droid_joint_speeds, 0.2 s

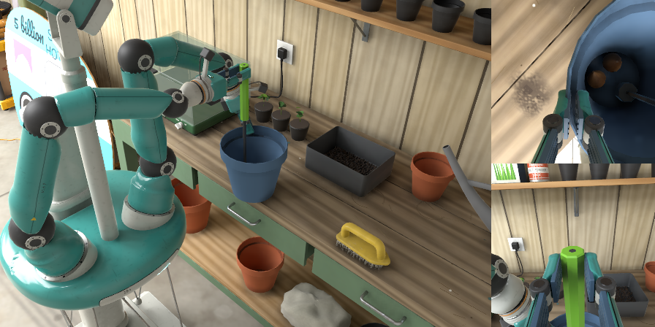R joints -70 31 93 122 23 49, 218 390 1337, -1 100 0, 100 1 0, 23. L joints 85 -29 127 19 49 125, 143 500 1073, 29 22 -93, 66 -75 3, 5. Torso joints 537. Camera 1077 -462 1938, -56 57 -60, 71 70 0

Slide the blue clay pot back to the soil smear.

[0.00, 0.00, -0.02, -0.07, -0.02, 0.06, 0.87, 0.00, -0.01, 0.01, 0.00, 0.00, 0.01, 1.00, 0.000]
